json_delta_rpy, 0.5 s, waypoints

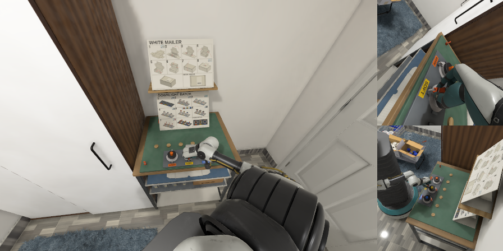R 388 -376 58, 27 -20 -94, 66 75 2, 0, tips 15 36 124, 16 58 125, 6 41 73, -10 43 56, -22 41 51. Base. Head -43 42. Camera 51 -62 753, 54 -50 -67, -68 -73 0

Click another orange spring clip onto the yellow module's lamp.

{"arm": {"position": {"x": -0.1, "y": -0.3, "z": -8.4}, "thumb": {"thumb_x": 3.7, "thumb_y": 27.4, "thumb_z": -11.5}, "index": {"index_x": 5.1, "index_y": -25.6, "index_z": -12.8}, "middle": {"middle_x": -0.1, "middle_y": 0.0, "middle_z": 0.2}, "ring": {"ring_x": -0.2, "ring_y": 0.3, "ring_z": -0.3}, "little": {"little_x": 0.4, "little_y": 0.0, "little_z": 0.0}}, "base": {"forward": 0.1, "left": -0.2, "turn_left": 0.0}}
